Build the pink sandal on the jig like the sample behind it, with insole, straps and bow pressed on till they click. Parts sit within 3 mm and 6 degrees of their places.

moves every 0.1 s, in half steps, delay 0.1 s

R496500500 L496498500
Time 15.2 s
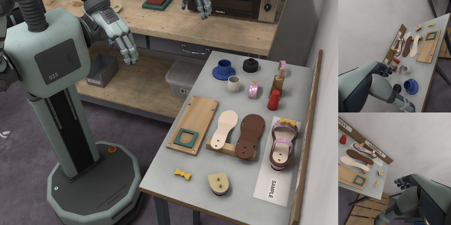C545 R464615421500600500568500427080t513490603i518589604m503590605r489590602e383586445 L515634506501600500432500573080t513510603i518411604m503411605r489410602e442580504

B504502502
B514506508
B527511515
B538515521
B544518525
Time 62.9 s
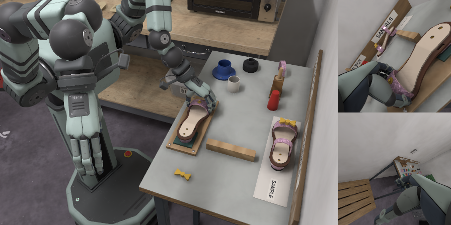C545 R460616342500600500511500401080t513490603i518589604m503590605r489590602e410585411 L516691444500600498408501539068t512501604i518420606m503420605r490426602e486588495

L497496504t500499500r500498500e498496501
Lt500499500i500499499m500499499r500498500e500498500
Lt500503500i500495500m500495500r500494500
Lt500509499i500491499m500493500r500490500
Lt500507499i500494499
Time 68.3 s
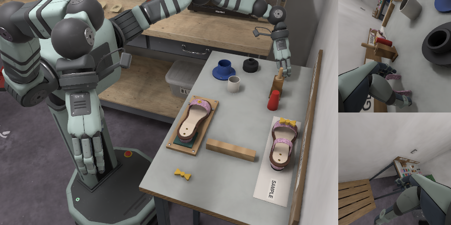C545 R460615343500600500511500401080t513490603i518589604m503590605r489590602e409585411 L598693494527596498511500599062t513498605i518424605m503423605r490422602e521630533

Lt500490500i500505500m500505500r500510500
Lt500497500i500505500m500505500r500505500
Lt500501500i500501500m500501500r500505500
Lt500497500i500504500m500502500
Lt501491500i500505500r500503500
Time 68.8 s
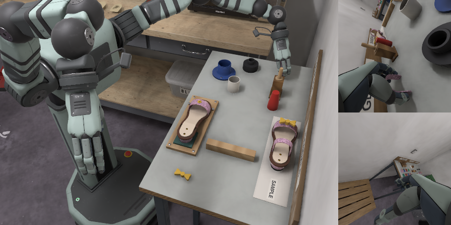C545 R460615343500600500511500401080t513490603i518589604m503590605r489590602e409585411 L598693494527596498511500599049t513493605i518431605m503431605r490434602e521630533

Lt501488499i500505500m500502500
hold
L496486500t500489499i499508499m500505499r500502500
L495468498m500506499
L490444494500498500500r500502500
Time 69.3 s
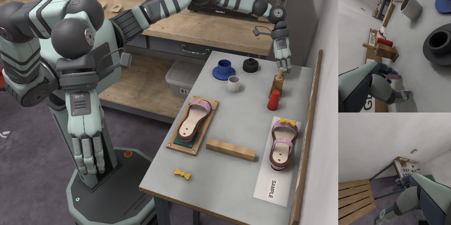C545 R460615343499600500511500401080t513490603i518589604m503590605r489590602e409585411 L598690494527596497511500599046t513490605i517432605m503431605r490437602e521628533

L480424487500494500500
L465416475500488500500
L450420462500482500500
L439436454500478500500e455428513
L432450449500476500500e453438514
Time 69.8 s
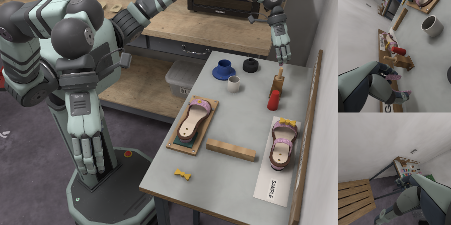C545 R460615342500600500511500401080t513490603i518589604m503590605r489590602e409585411 L589671486527596500498500600046t513491605i517432605m503432605r490438602e511610536

L426462445501474502500e454444507
L424472442501472502500e456450497
L422478438501472502500e462456490
L420486437501470502500e465462484
L422490438500470500500
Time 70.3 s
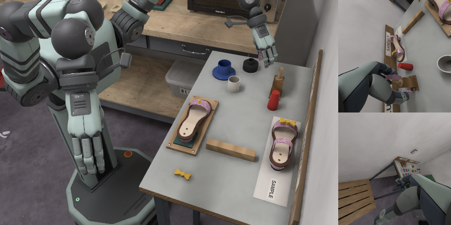C545 R460615343500600500511500401080t513490603i518589604m503590605r489590602e409585411 L569664471525596508472500596046t513491605i517432605m503432605r490438602e499597535

L422494438500470500500
L420498439500470500500
L423500440500470500500
L423504440500470500500
L422506438501470502500
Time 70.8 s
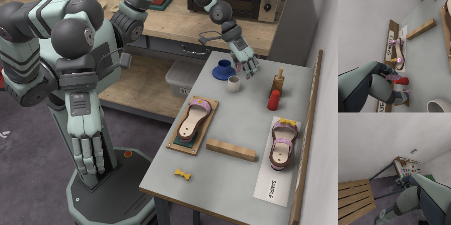C545 R460615342500600500511500401080t513490603i518589604m503590605r489590602e410585411 L549664454522596514446500584046t513491605i517432605m503432605r490438602e490587523

L422508438500470500500
L423510440500470500500
L423512440500470500500
L426514441498470501500e463498413
L426516441498470501500e461504412
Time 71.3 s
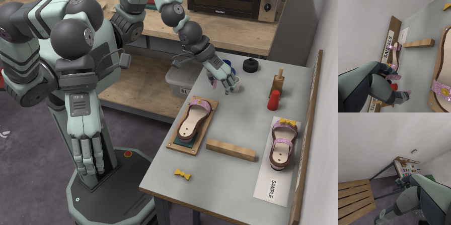C545 R460615342500600500511500401080t513490603i518589604m503590605r489590602e409585411 L528667437517597519426500567046t513491605i517432605m503432605r490438602e479583500

L427516443498470501500e456510412
L426518441500470500500e452518412
L428520442499472498500t499488498i501507499m500504499e465528417
L436520449499474498500e487534428
L446520460498478501500e497534441
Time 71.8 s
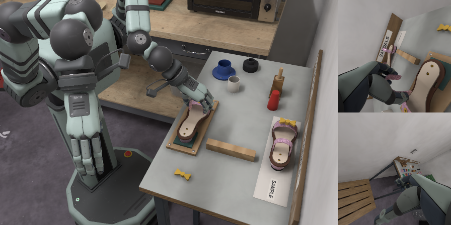C545 R459615342500600500511500401080t513490603i518589604m503590605r489590602e409585411 L509673422512597522411501545046t512491604i518432605m503432605r490438602e469588479

L465522475498486501500e501530457
L484524490500494500500e504522471
L496520500t502488500i499507500
L500510504
hold
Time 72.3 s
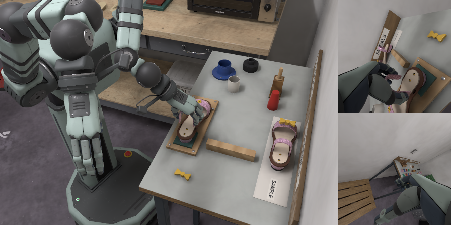C545 R460615342500600500511500401080t513490603i518589604m503590605r489590602e409585411 L504678418510597523408500539046t512491605i518432605m503432605r490438602e470593472

hold
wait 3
L502498504
L504498504
hold
hold
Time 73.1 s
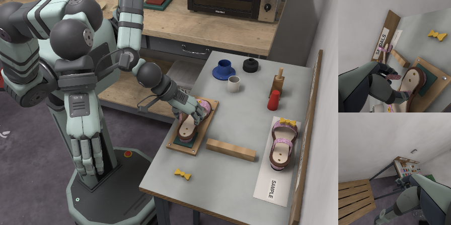C545 R460615342500600500511500401080t513490603i518589604m503590605r489590602e409585411 L505678418510597523408500539046t512491605i518432606m503432605r490438602e470593472

hold
L498506501498500501500
L498512501
L498514501498500501500
L499514503
L499510503
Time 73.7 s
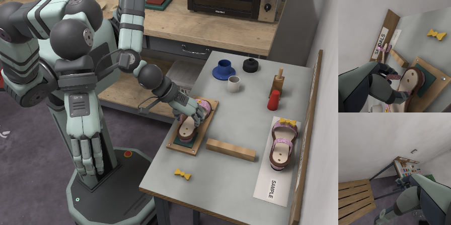C545 R460615342500600500511500401080t513490603i518589604m503590605r489590602e409585411 L505681418509597522408500539046t512491605i518432606m503432605r490438602e471594471

L501506502
L499504503
L497502504
L497502504
L499504503
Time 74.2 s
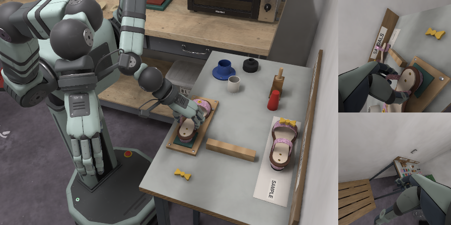C545 R460615342500600500511500401080t513490603i518589604m503590605r489590602e409585411 L505683418509597522408500539046t512490605i518432606m503432605r490438602e471594471

hold
hold
Lt500491499i500506499m500503500
Lt500497500i500502500m500501500
Lt500501500i500499500m500499500
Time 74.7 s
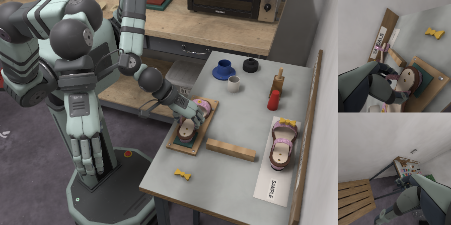C545 R460615342500600500511500401080t513490603i518589604m503590605r489590602e409585411 L505683418509597522408500539048t512492605i518431605m503431605r490438602e472594471

Lr500499500
Lt500501500i500499500m500499500r500498500
Li500499500m500499500
Lt500503500i500497500m500497500r500496500
Lt500504500i500495500m500495500r500493500
Lr500490500
Lt501502500r500491500
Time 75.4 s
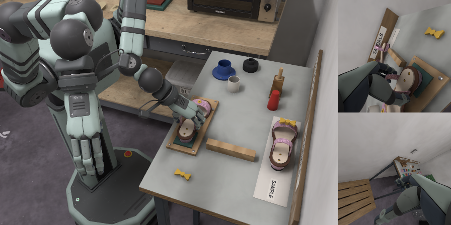C545 R460615342500600500511500401080t513490603i518589604m503590605r489590602e409585411 L505683418509597522408500539057t512496605i518426606m503426605r490430602e472594471

hold
hold
L499482503
L499466503
L497450504498498501500
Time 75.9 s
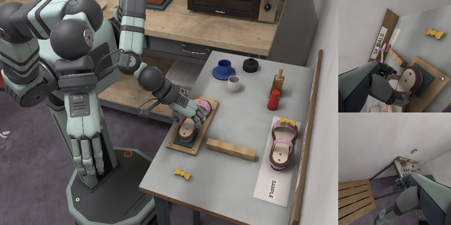C545 R460615342500600500511500401080t513490603i518589604m503590605r489590602e409585411 L505680418509597522408500539059t513497605i518425605m503425605r490424602e471593472

L496442504495500503500
L483450511483500506500
L469464518470500513500
L463478521463500516500
L465490520463500516500
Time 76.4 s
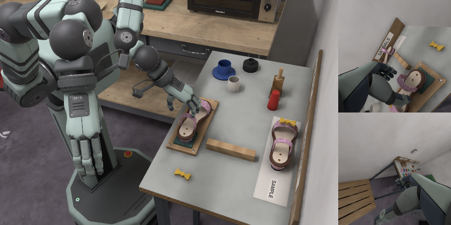C545 R459615342500600500511500401080t513490603i518589604m503590605r489590602e409585411 L499669420501600503408500539059t513497605i518425605m503425605r490424602e474585487

L474502515472500512500
L484510508484500508500
L493516504
L496516502498500501500
L499516503
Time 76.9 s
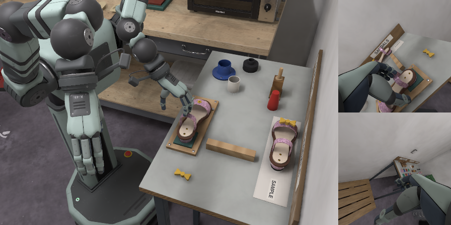C545 R460615342500600500511500401080t513490603i518589604m503590605r489590602e410585411 L495671421495599489408500539059t513497605i518425605m503425605r490424602e479585492

L499518503
L499522503
L499526503m500497502
L499526503
Lm500498504
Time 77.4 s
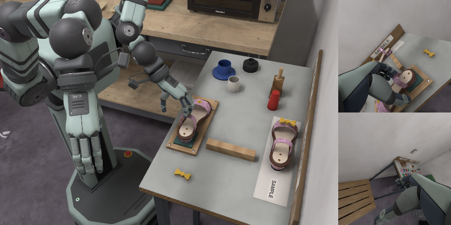C545 R459615342500600500511500401080t513490603i518589604m503590605r489590602e410585411 L495673421498599487408503538058t513497605i518425605m503426602r490424602e479586491

L497514504
L497502504m500497505
L499492503
L499484503
L499478503
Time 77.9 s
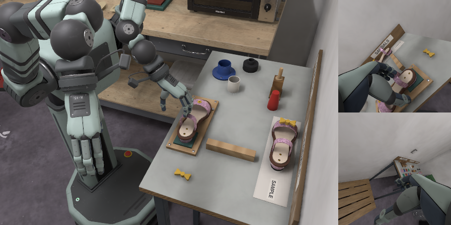C545 R460616342500600500511500401080t513490603i518589604m503590605r489590602e410585411 L495671421496599489408501539060t513497605i518425605m503423607r490424602e478585492

L497478504m500500499
L497486504m500502498
hold
hold
hold
